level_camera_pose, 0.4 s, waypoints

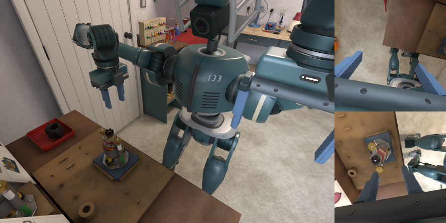R -175 342 499, 0 100 0, 59 0 81, 47. L 170 192 192, 0 100 0, -82 0 57, 110. Base. Camera 640, 1 61 79, 100 -1 0
R456585375500600500559500581047 L542548298500600500418500557110 B500500500

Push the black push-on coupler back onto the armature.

R460584379500600500559500581047
